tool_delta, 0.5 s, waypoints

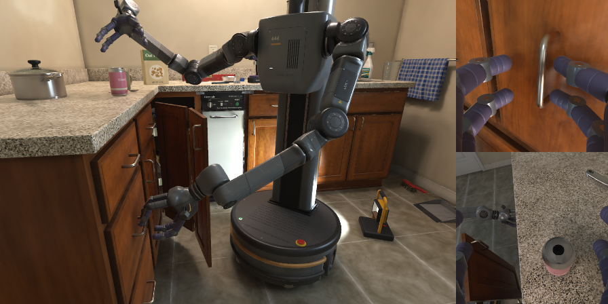R -431 -97 1105, 12 57 -81, -99 14 -5, 151, tips 22 -87 176, 22 87 176, -22 87 176, -22 -87 176. L -257 499 701, -81 57 -13, -57 -82 -10, 46, tips 22 33 176, 22 -32 176, -22 -32 176, -22 32 176. Camera 610, 0 33 94, 100 0 0

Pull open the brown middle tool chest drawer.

R500499500 L500480526500500500501t500500499i500500500m500500500r500500500
